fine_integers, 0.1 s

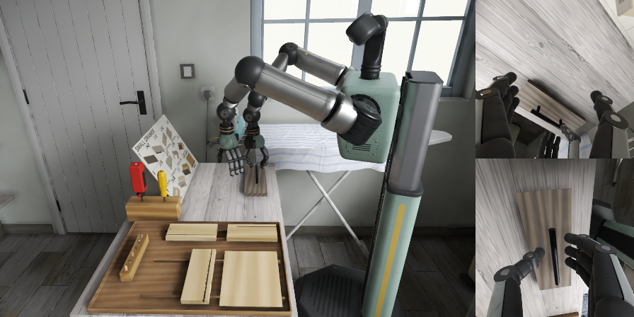R 481 -52 74, -10 -2 -100, -94 -31 10, 32, tips 0 -25 145, 23 24 146, 0 24 146, -23 24 146. L 561 96 123, 0 2 -100, 81 -59 -1, 120, tips 0 70 145, 23 -68 147, 0 -68 147, -23 -68 147. Base. Camera 76 1222 725, 33 -84 -42, -93 -36 -2
48096,-5243,7417,24867,-17949,-993,3155,0,-2529,14471,2303,2402,14634,0,2395,14609,-2303,2406,14648,56100,9643,12349,-27850,-14210,-63,11999,0,7003,14523,2303,-6810,14672,0,-6766,14668,-2303,-6799,14661,0,0,0

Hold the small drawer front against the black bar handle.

48119,-5289,10293,24861,-17957,-992,3233,0,-2579,14454,2303,2414,14628,0,2407,14603,-2303,2417,14642,56086,9638,12359,-27851,-14212,-67,12011,0,6922,14536,2303,-6791,14687,0,-6803,14658,-2303,-6781,14627,-5,3,4
